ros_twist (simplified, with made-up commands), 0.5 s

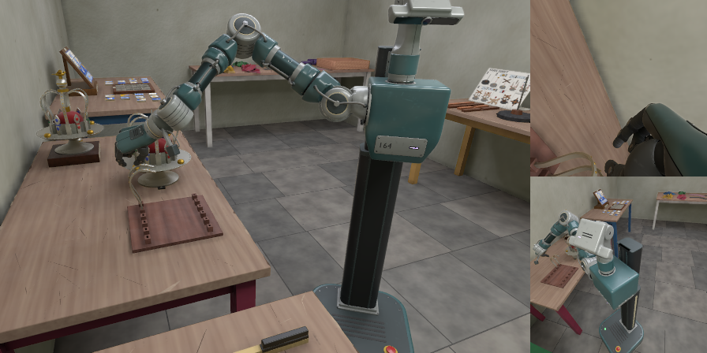R 260 -732 925, -42 -41 -81, 61 -79 8, 8, tips 15 31 124, 16 64 126, 6 44 74, -10 40 66, -21 39 59. Base. Camera 1107 -163 1308, -90 -18 -40, -21 98 3

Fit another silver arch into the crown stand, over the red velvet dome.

twist: {linear: {x: 0.001, y: -0.001, z: -0.015}, angular: {x: 0.00, y: 0.00, z: 0.00}}
gripper: {position: 0.008}
thumb: {thumb_x: 0.000, thumb_y: 0.000, thumb_z: 0.000}
index: {index_x: 0.000, index_y: 0.000, index_z: 0.000}
middle: {middle_x: 0.000, middle_y: 0.000, middle_z: 0.000}
ring: {ring_x: 0.000, ring_y: 0.000, ring_z: 0.000}
little: {little_x: 0.000, little_y: 0.000, little_z: 0.000}
cmd_vel: {linear: {x: 0.000, y: 0.000}, angular: {z: 0.000}}
